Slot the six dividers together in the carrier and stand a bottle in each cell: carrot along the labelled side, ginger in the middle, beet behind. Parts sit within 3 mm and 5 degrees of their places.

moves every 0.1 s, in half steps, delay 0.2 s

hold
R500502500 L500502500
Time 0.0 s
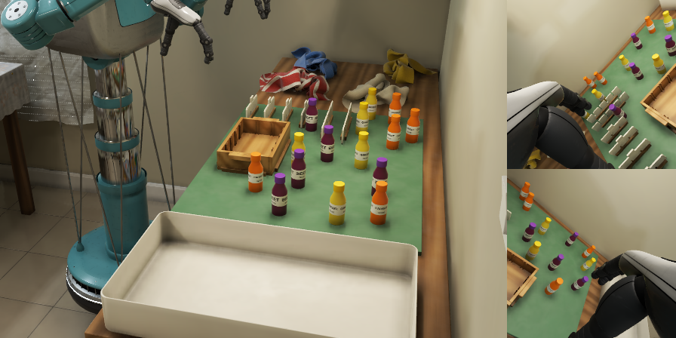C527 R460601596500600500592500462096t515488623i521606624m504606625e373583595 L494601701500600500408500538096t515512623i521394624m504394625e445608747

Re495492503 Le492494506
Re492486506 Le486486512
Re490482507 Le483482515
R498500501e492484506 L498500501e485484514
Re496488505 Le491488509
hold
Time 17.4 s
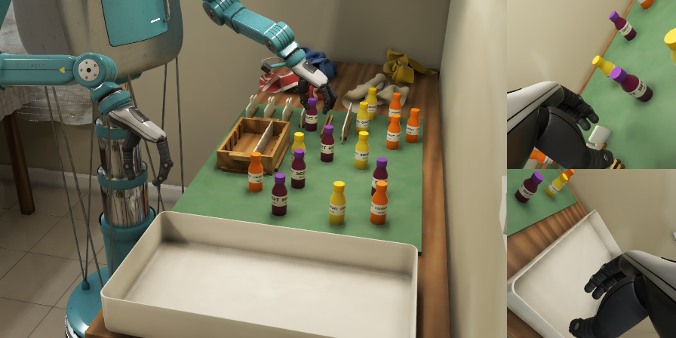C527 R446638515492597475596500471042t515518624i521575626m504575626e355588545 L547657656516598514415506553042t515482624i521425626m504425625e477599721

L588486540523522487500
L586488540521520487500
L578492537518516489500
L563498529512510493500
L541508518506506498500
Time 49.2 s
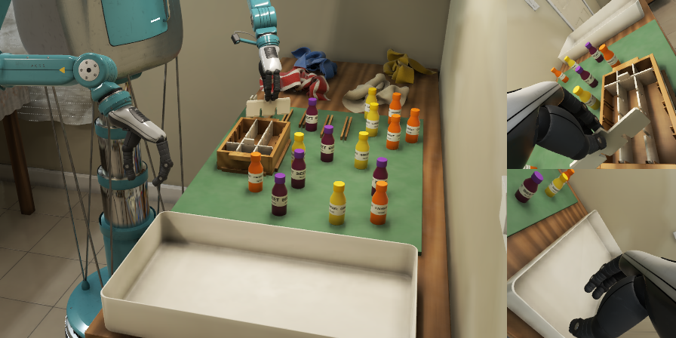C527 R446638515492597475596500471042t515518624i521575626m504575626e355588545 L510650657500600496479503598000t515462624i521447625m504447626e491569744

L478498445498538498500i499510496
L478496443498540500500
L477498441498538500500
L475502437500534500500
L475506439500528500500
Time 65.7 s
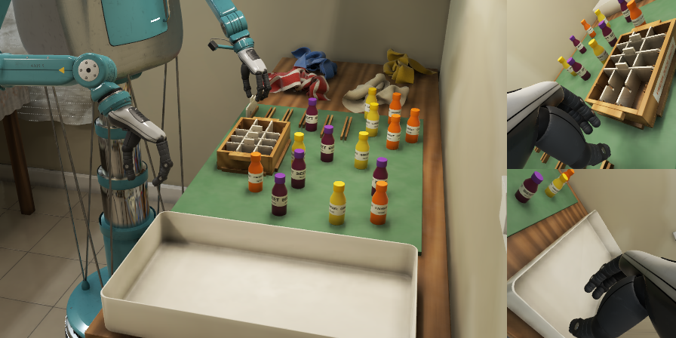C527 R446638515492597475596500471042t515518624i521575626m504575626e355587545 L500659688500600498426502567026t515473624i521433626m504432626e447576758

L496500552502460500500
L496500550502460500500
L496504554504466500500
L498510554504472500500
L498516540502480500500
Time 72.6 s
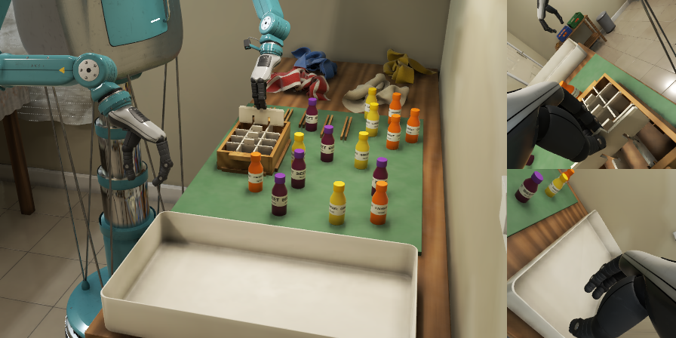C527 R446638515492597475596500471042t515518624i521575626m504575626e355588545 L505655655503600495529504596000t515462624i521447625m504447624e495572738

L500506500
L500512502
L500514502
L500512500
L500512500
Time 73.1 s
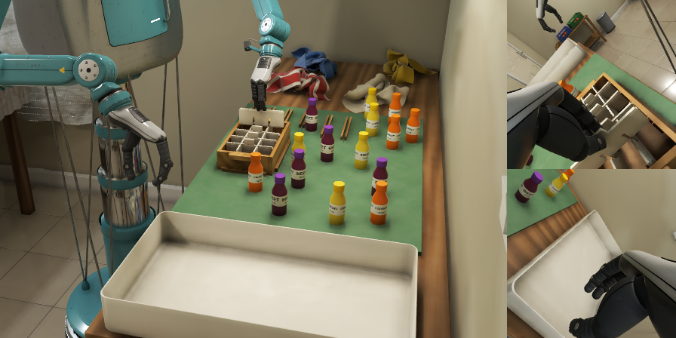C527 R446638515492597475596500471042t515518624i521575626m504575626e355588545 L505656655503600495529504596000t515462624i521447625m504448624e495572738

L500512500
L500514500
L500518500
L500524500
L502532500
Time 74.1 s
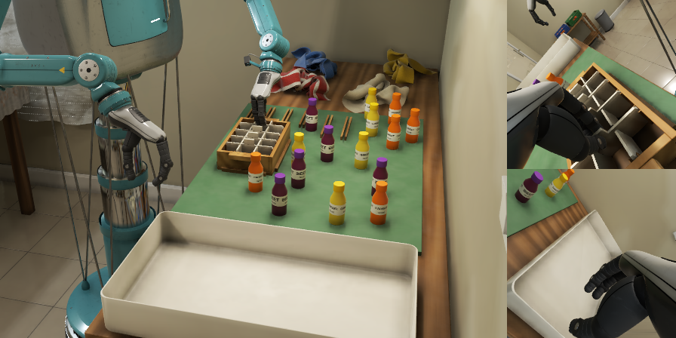C527 R446638515492597475596500471042t515518624i521575626m504575626e355588545 L505668655503600495529504596000t515462624i521447625m504448624e493580734

Lt500488496i500508497m501505498
L500502500500498500500t500496499i500503499m500502499
Lt500501500i500499500m500499500
L500500500t500501500i499499500
L500492500t500502500i500498500m500498500
L500480500t500502500i500498500m500497500
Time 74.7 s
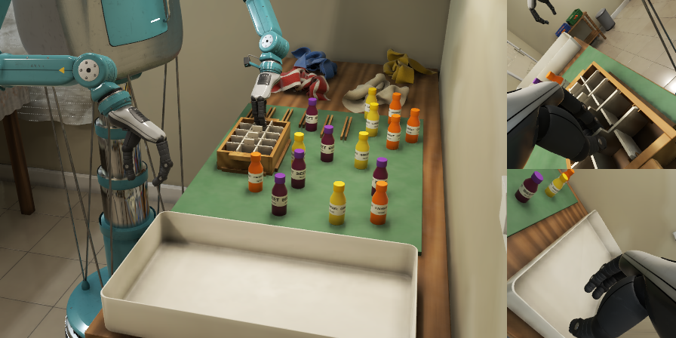C527 R446638515492597475596500471042t515518624i521575626m504575626e355588545 L505668655503600495528504596002t515464624i521446626m504447625e493580734

L504466498t500505500i500493500m500493500
L514458493t500511500i500487500m500488501
L535462478500500496500t500515500i500483500m500484501
L558470463500500492500t500513500i500486500m500486501
L576478453499500488500t500507500m500491500
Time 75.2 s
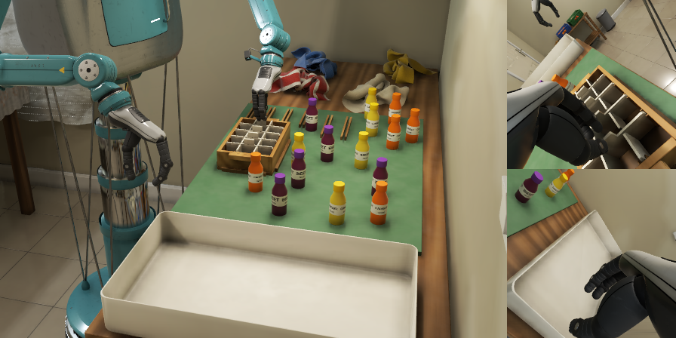C527 R446638515492597475596500471042t515518624i521575626m504575626e355588545 L507662654503600495528504596015t515469624i521439625m504439625e494577736

L586480448499500486500
L588482448499500486500
L588482448499502486500
L588482446497500486500
L586482446497500486500
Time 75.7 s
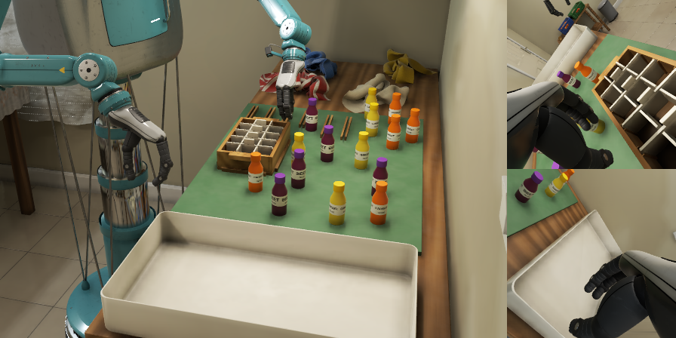C527 R446638515492597475596500471042t515518624i521575626m504575626e355588545 L529655641514599494529501596041t515482624i521425625m504425625e500580722

L576488453499500488500
L562496461500500490500
L539508476
L518514491
L506510498
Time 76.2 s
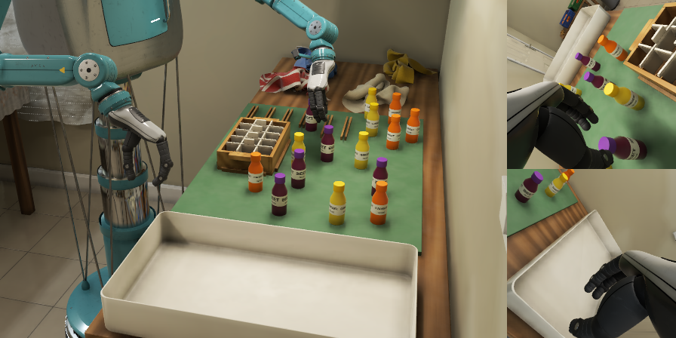C527 R446638515492597475596500471042t515518624i521575626m504575626e355588545 L548652630523597493529500596041t515482624i521425625m504425625e504582708

hold
hold
hold
L498518500500500498500t500494500i500505500m500505500
L498532500
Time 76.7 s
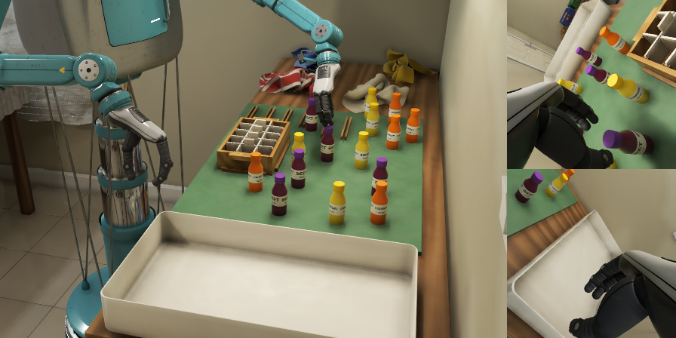C527 R446638515492597475596500471042t515518624i521575626m504575626e355588545 L550654628524597493529500596041t515482624i521425625m504425625e504583704

L498536498t500494500i500505500m500505500
L502530500t500496500i500506500m500505500
L500520500t500496500i500505500m500505500
Lt500496500i500506500m500505500
L500500500t500496500i500506500m500505500
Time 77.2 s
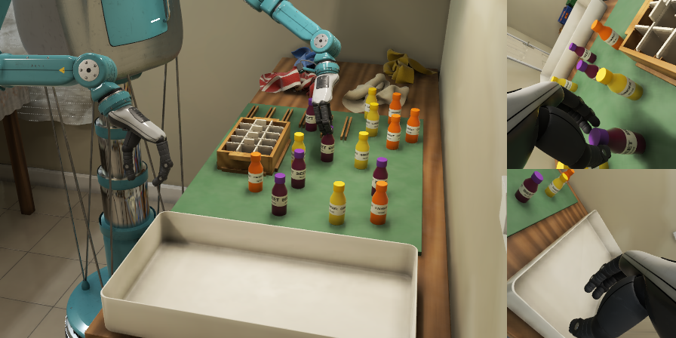C527 R446638515492597475596500471042t515518624i521575626m504575626e355588545 L550661628525597493529500596026t515474624i521434626m504433625e502586700

Lt500496500i500506500m500505500
Lt500501500i500501500m500505500
Lt500499500i500502500m500501500
Lt501493498i500505498m500501499
L500498500t501487497i500508498m500502499
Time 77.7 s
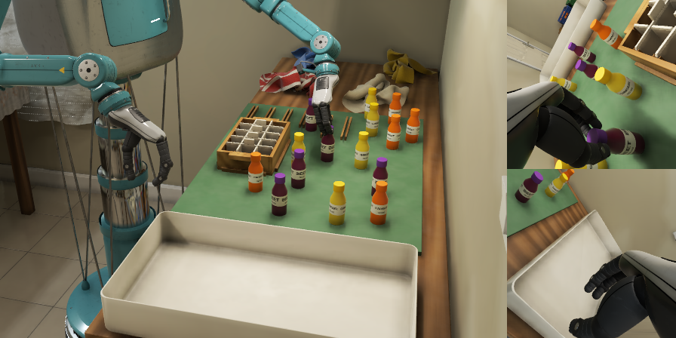C527 R446638515492597475596500471042t515518624i521575626m504575626e355588545 L550661628525597493529500596021t515473625i521437626m504438626e502586700

L500490500e506490508
L500478500i500508498
L498458500m501504498
L490438498
L472422497t501488497i499509497
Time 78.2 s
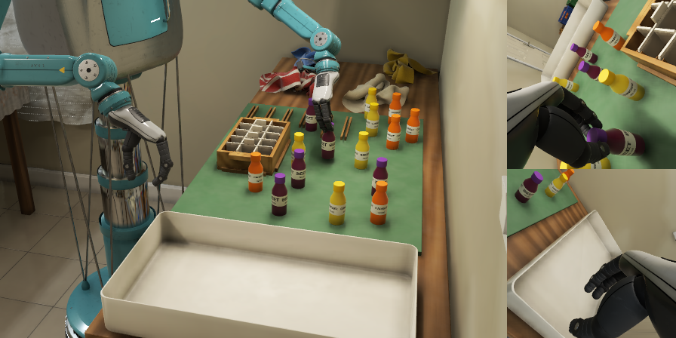C527 R446638515492597475596500471042t515518624i521575626m504575626e355588545 L550658628525597493529500596018t515471624i522438626m504438626e503584702

L454418496t501486496i499510496
L432428495m500504498
L416444494
L403466490
L397480490
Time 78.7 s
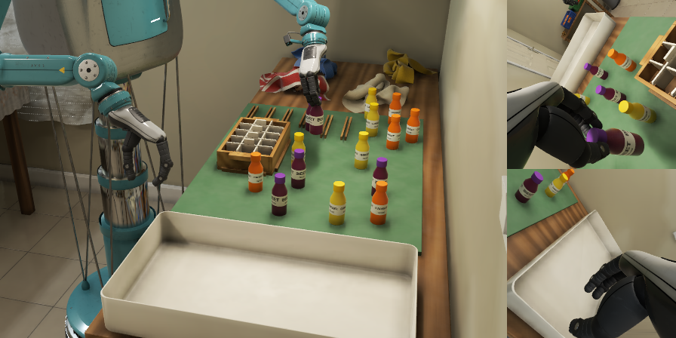C527 R446638515492597475596500471042t515518624i521575626m504575626e355588545 L538639627526596493529499596018t515471624i522439625m504438625e506577714

L397496490
L405508490
L428526493
L454538496
L478538499
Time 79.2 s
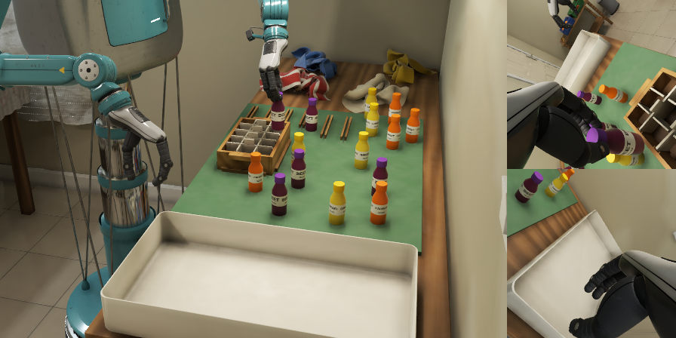C527 R446638515492597475596500471042t515518624i521575626m504575626e355588545 L513637625525596493529499596018t515471624i522439625m504438625e502579721

L492528498
L498514500
hold
hold
L502500500
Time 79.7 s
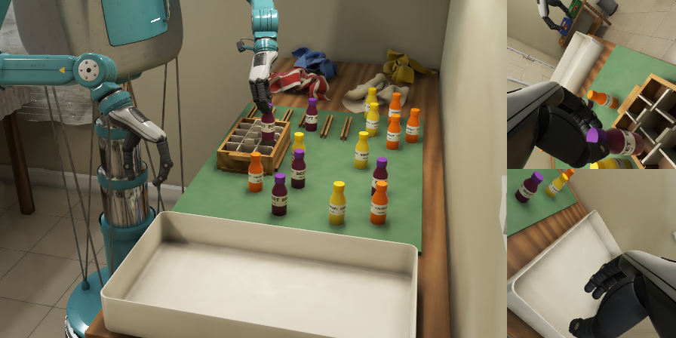C527 R446638515492597475596500471042t515518624i521575626m504575626e355588545 L509644625525597493529500596018t515471624i522439625m504438625e499583720

hold
L502502500t502486496i499510497
L502506498500500502500
L502514498
L502524498
L500538500
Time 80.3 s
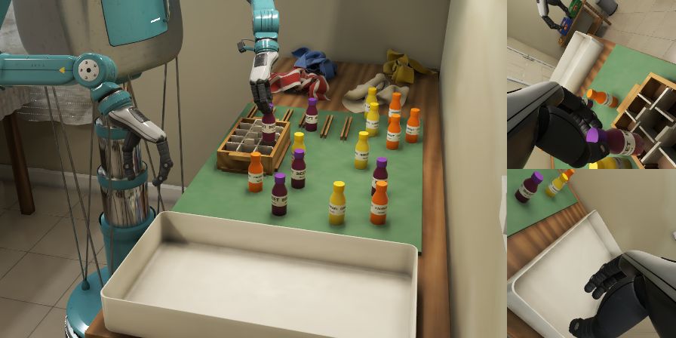C527 R446638515492597475596500471042t515518624i521575626m504575626e355588545 L509645625525597493529500596018t515471624i522439626m504438625e499583720

L498548500
L500548502
L500540500
L500528500
L500518500
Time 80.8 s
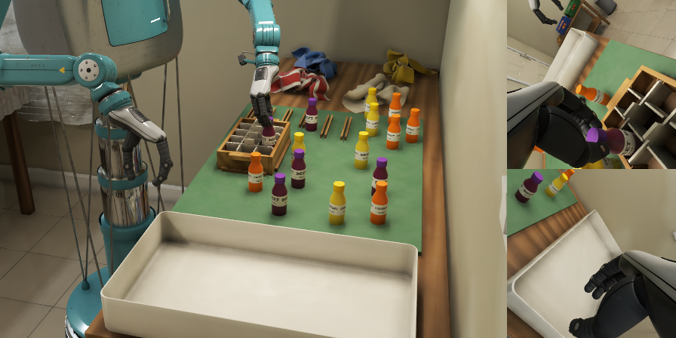C527 R446638515492597475596500471042t515518624i521575626m504575626e355588545 L509655624524597493529500596018t515471624i522438626m504438625e497586718

L500510500
hold
hold
L498498502
L498496502
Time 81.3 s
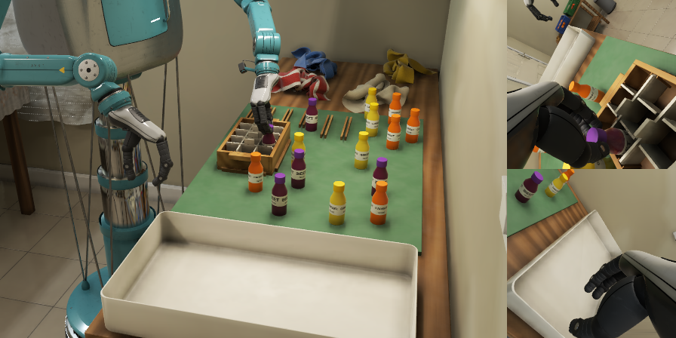C527 R446638515492597475596500471042t515518624i521575626m504575626e355588545 L509659624524597493529500596018t515471624i522439626m504438625e496588716

L498498500
hold
hold
L500502500
hold
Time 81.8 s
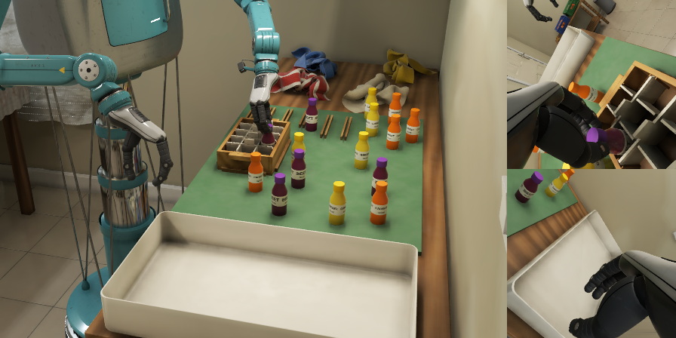C527 R446638515492597475596500471042t515518624i521575626m504575626e355588545 L509659625524597493529500596018t515471624i522439626m504438625e496588717

hold
Lt502489497i499508498m500503499
L500502500t501496499i500503499m500501499
Lt500501500i500499500m500499500
Lt500501500i500499500m500499500
Lt500502500i500498500m500498500
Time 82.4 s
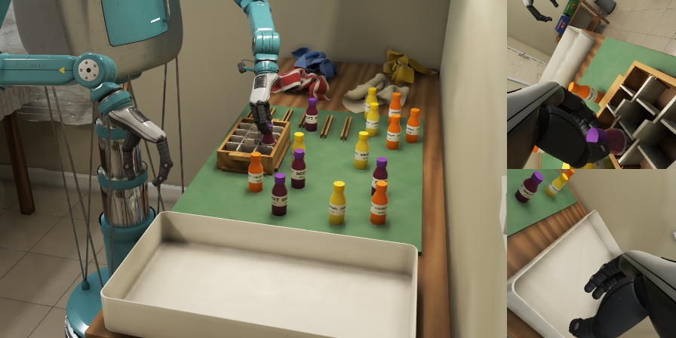C527 R446638515492597475596500471042t515518624i521575626m504575626e355588545 L509659625524597493529500596018t515471624i522438626m504438625e496588717

L500500500t500502500i500498500m500497500
L500490500t500505500i500493500m500494500
L500480500t500509500i500488500m500489501
L504468496t500507500
L507462488m500494500
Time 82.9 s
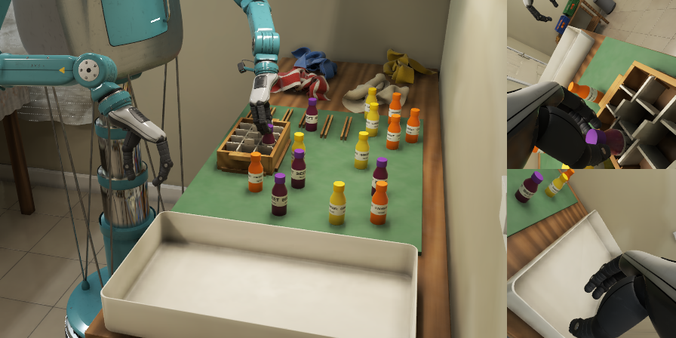C527 R446638515492597475596500471042t515518624i521575626m504575626e355588545 L509658625524597493529500596029t515476624i522433626m504432625e496587717

L519468467
L530480445
L541490424i499500500
L546496414
L548496410498500500500
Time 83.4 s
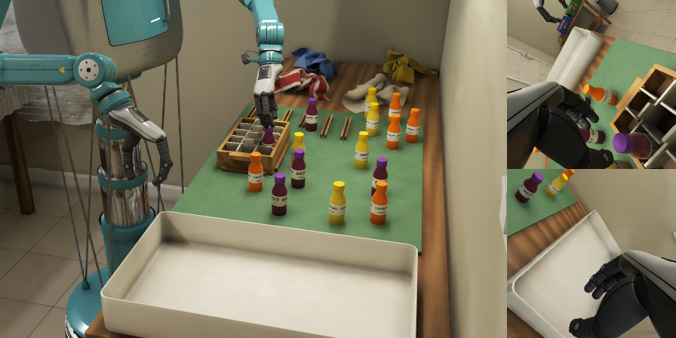C527 R446638515492597475596500471042t515518624i521575626m504575626e355588545 L514651616524597493529500596042t515482624i522424626m504425625e500587708

L546498414
L541502424
L533508438
L520514463
L509516484
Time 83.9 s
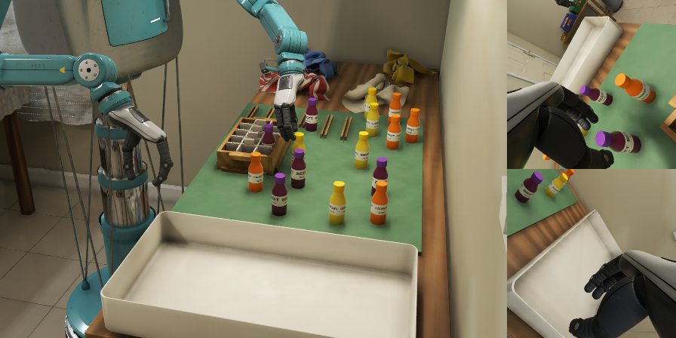C527 R446638515492597475596500471042t515518624i521575626m504575626e355588545 L524651596523597492529501596043t515482624i521424626m504425625e502587688

L504512496
hold
hold
hold
L500516500500500498500t500495500i500507500m500505500
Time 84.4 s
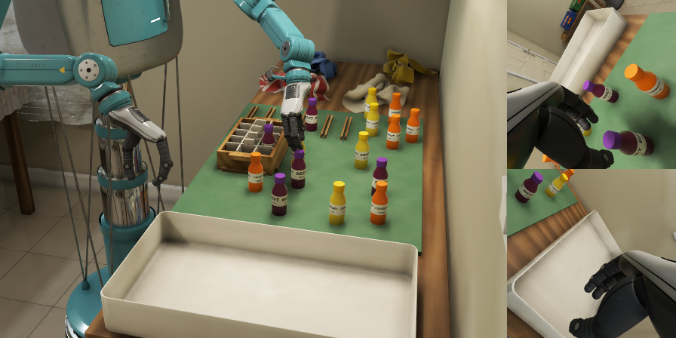C527 R446638515492597475596500471042t515518624i521575626m504575626e355588545 L527654591524597492529501596043t515482624i521424626m504425625e500587680

L500532500502502498500
L498538500t500495500i500507500m500505500
L500532500t500496500i500507500m500505500
L500520500t500496500i500507500m500505500
Lt500496500i500507499m500505500
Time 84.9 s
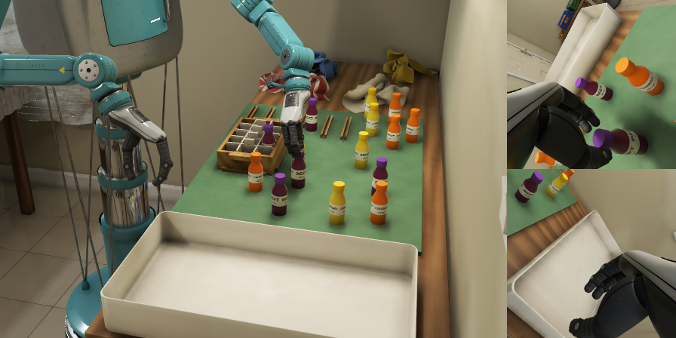C527 R446638515492597475596500471042t515518624i521575626m504575626e355588545 L527660591525597493530500595031t515477624i521432626m504430625e499588678

Lt500495500i500507499m500505500
Lt500495500i500507500m500505500
Lt500500499i500501500m500505500
Lt500500499m500505500
Lm500505500
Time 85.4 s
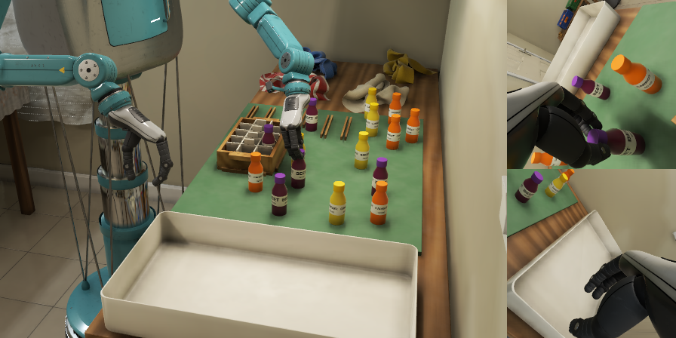C527 R446638515492597475596500471042t515518624i521575626m504575626e355588545 L527661591525597492530500595020t515474625i521439627m504438625e498588677

L500498500t500493499i500506498m500500499
L500488500t501488498i500509498m500501499
L498474502500502500500t501487498
L496450508500508500500m500503499
L493430518500516500500i499508497
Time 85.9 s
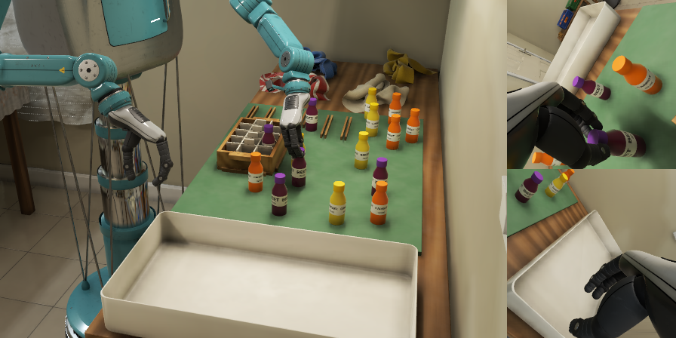C527 R446638515492597475596500471042t515518624i521575626m504575626e355588545 L527660591525597493530500595018t515473624i521440626m504439625e498588677

L488418541500526500500t501488497i499510497m500504498e537470562
L481418563500534500500t501487497e537464578
L475428581500538502500t501486496i499511496m501504498
L470440593500538502500
L466452600500538502500
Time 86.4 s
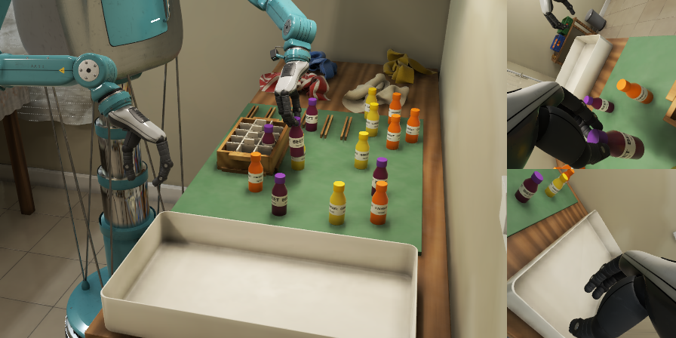C527 R446638515492597475596500471042t515518624i521575626m504575626e355588545 L524641601524596487549499587018t515473625i521441626m504440625e505582691

L466460602500538502500
L468468601500536502500
L470480597502534502500
L473504577502526502500
L482528553500516502500
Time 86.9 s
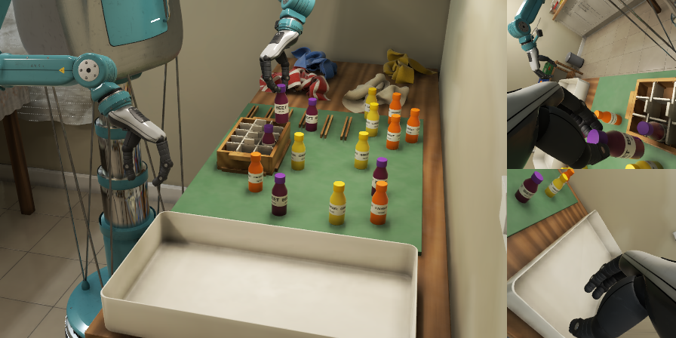C527 R446638515492597475596500471042t515518624i521575626m504575626e355588545 L515630627518596480575500566017t514473624i521441626m505440625e508574715

L491552528500508500500
L496564510
L500556502t503485496
L500536500
L500516500
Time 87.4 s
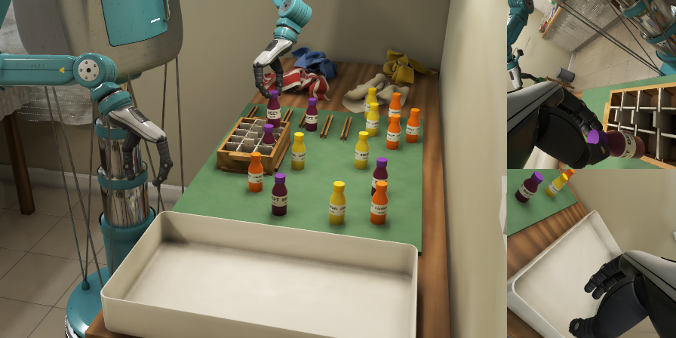C527 R446638515492597475596500471042t515518624i521575626m504575626e355588545 L512642636515597479581500558017t514473624i521441626m505440625e504575722

hold
hold
L500504498504500506500
L498510498506500510500
L498520498
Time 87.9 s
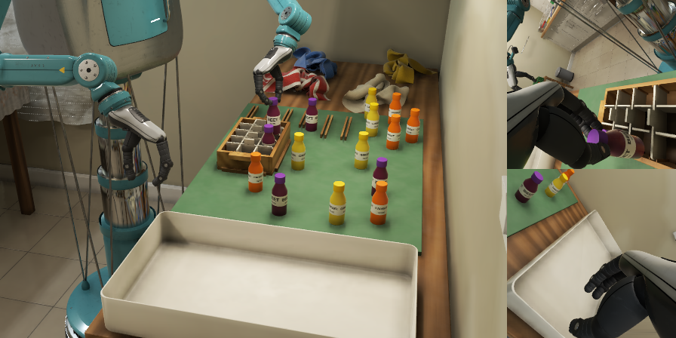C527 R446638515492597475596500471042t515518624i521575626m504575626e355588545 L512644636515597479581500558017t515473624i521441626m505440625e503576721

L500530500502500502500
L500544502
L498550500
L498546500
L500534500
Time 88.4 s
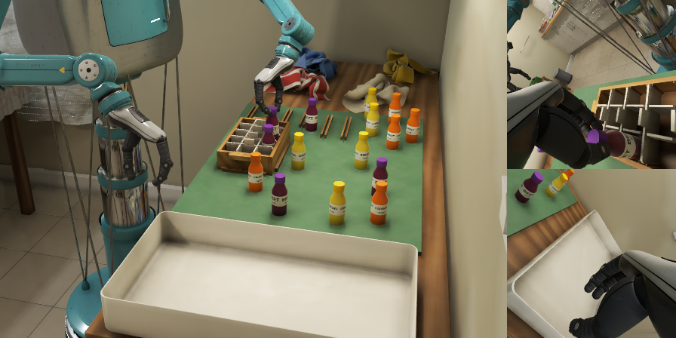C527 R446638515492597475596500471042t515518624i521575626m504575626e355588545 L512652636511598482581502558017t515473624i521441626m505440625e503580717

L502522500
L500514500
hold
hold
Lt502489498i500508498m500503499
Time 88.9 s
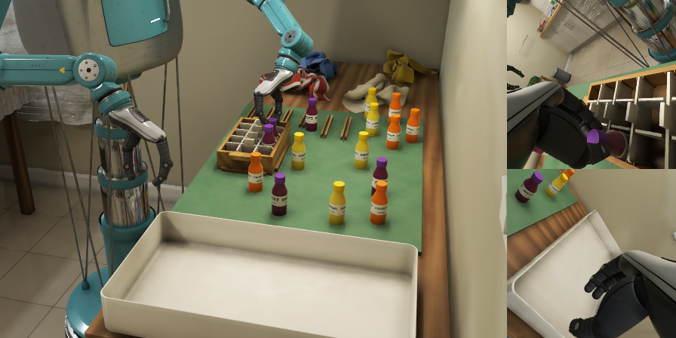C527 R446638515492597475596500471042t515518624i521575626m504575626e355588545 L512659636511598482581501558017t515473624i521441626m505440625e501584714

Lt501496499i500503499m500501499
L500502500t500501500i500499500m500499500
Lt500501500
Lt500502500i500498500m500498500
L500500500t500502500i500498500m500497500
L500490500t500505500i500492500m500493500
L500478502t500509499i500486499m500488500e510484508
L506466506500498500500t500507499m500489500
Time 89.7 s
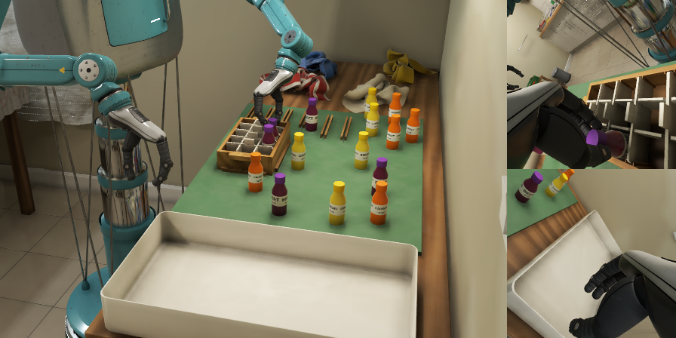C527 R446638515492597475596500471042t515518624i521575626m504575626e355588545 L511659636511598482581501558024t515476625i521438626m504437625e501584714

L513462515500496500500t500503500
L528470539498492500500
L543484560498486500500t500499500
L555494578498480498500
L562498585500478496500
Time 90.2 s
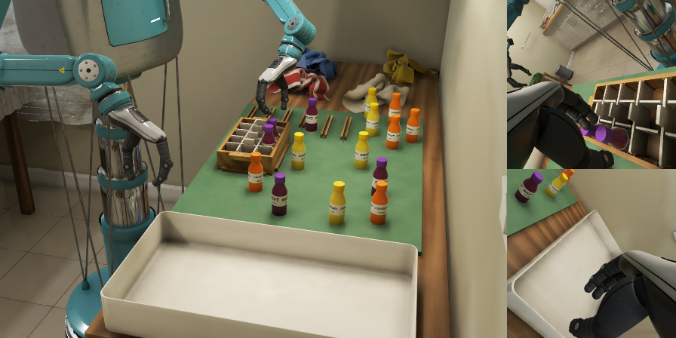C527 R446638515492597475596500471042t515518624i521575626m504575626e355588545 L516651642512598482579501562043t515483624i522425625m504425625e503578720

L564498589500476496500
L564498587498476498500
L562498589498476498500
L562500587500476496500
L555504578500480496500e497482520
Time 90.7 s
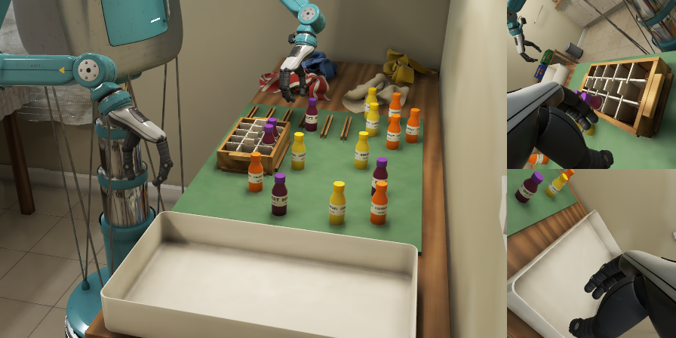C527 R446638515492597475596500471042t515518624i521575626m504575626e355588545 L532650664518597484564501577043t515482624i521425625m504424625e500571733

L545510562500486498500e498492508
L528514539e500504498
L513518517500498500500
L504514506
hold
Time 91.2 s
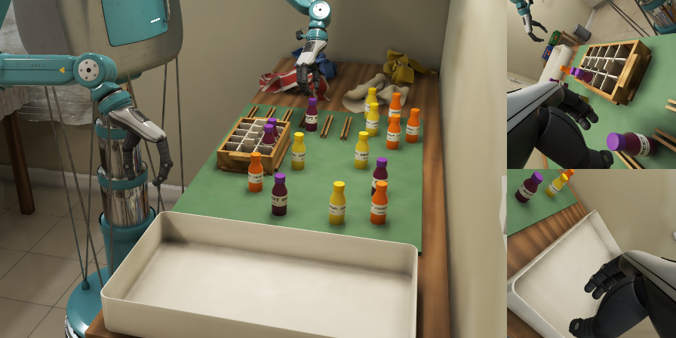C527 R446638515492597475596500471042t515518624i521575626m504575626e355588545 L544652681522597486554500584043t515482624i521425625m504424625e498568738

hold
hold
L498516498500498500500t500496500i500504500m500505500
L498532498
L498536498t500496500m500505500
L500530500502500498500t500496500i500503500m500505500
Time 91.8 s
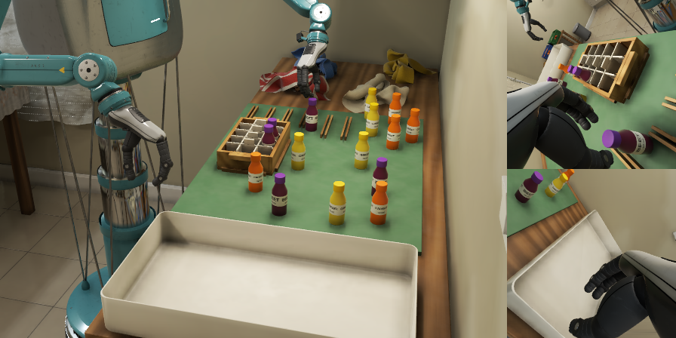C527 R446638515492597475596500471042t515518624i521575626m504575626e355588545 L544656681522597486553500585039t515480624i521427625m504427625e498572735

L500518500i500503500m500505500
Lt500497500i500503500m500505500
Lt500497500i500503500m500505500
L500500500t500496500i500503500m500505500
Li500503500m500505500
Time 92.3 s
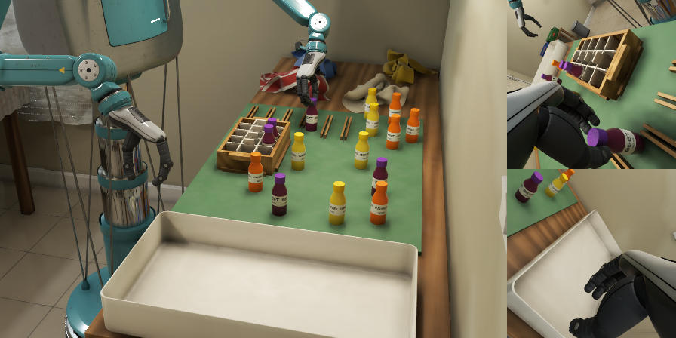C527 R446638515492597475596500471042t515518624i521575626m504575626e355588545 L544661681522597487553499585028t515476624i521431625m504434625e498574734

Lt500496500i500503500m500505500
Lt500501500i500503500m499500500
L500498500i500503500
L500490500i500503500m500499499
L498476498500502500500i500503501
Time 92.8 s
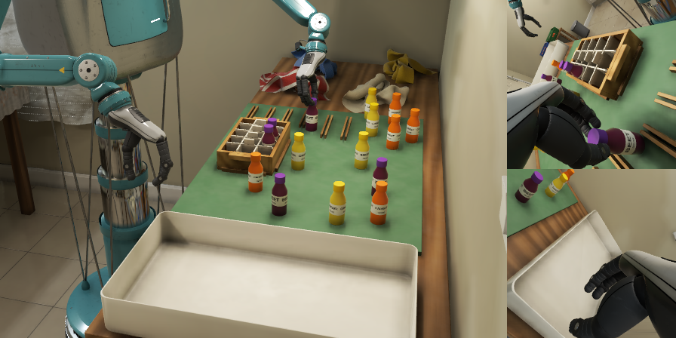C527 R446638515492597475596500471042t515518624i521575626m504575626e355588545 L544661681522597487553499585021t515473624i521435625m504438626e498574734

L492456490500506500500i500504500
L483438481500512500500i500505500
L464434458500518502500i500506500
L447442438498524502500
L437458425498528502500i500505500e512488493
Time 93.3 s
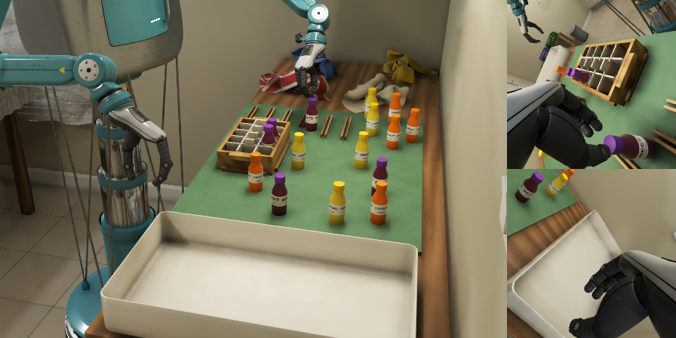C527 R446638515492597475596500471042t515518624i521575626m504575626e355588545 L542652679522597486557499582020t515474624i521441625m504438625e498569737

L432472419500528500500t500499500i500505500
L430480415500526500500t500494499i499503499m500501500
L430484419500524502500t500497500i500503499
L439492431500520502500t500495500m500504500
L454502444498514500500t500496500m500504500
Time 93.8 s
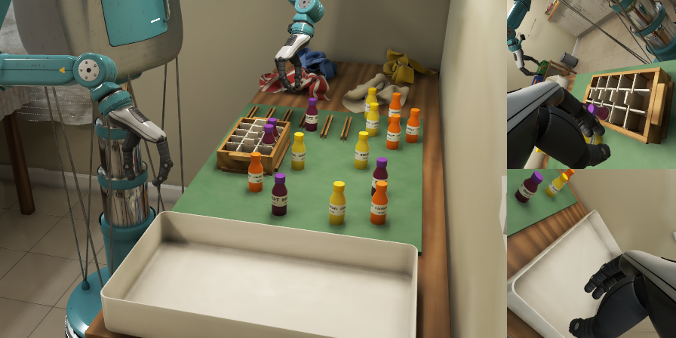C527 R446638515492597475596500471042t515518624i521575626m504575626e355588545 L525642659518597482574499567015t515473624i521448626m504438625e501567735

L473514467498508500500t500495500m500504500
L487520487t500496500m500504500
L498516498t500496500m500504500
Lt500496500m500504500
Lt500496500m500505500
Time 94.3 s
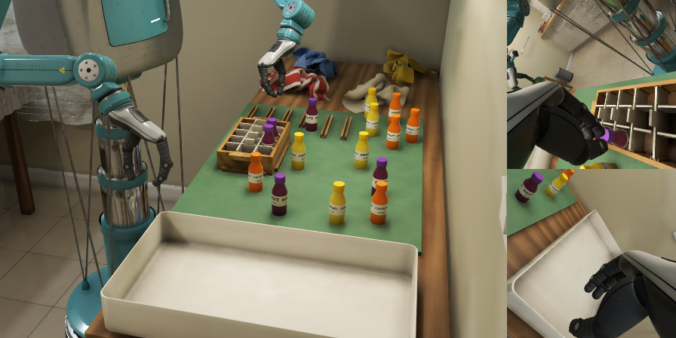C527 R446638515492597475596500471042t515518624i521575626m504575626e355588545 L515644647515597479581500558004t515466624i522449625m504444625e502573729

Lt500496500m500504500
Lt500496500
L504500506t500505500i500490500m500491500
L511502514500498500500t500512500i500485501m500485500
L523504527500492500500t500517500i500481500m500481500
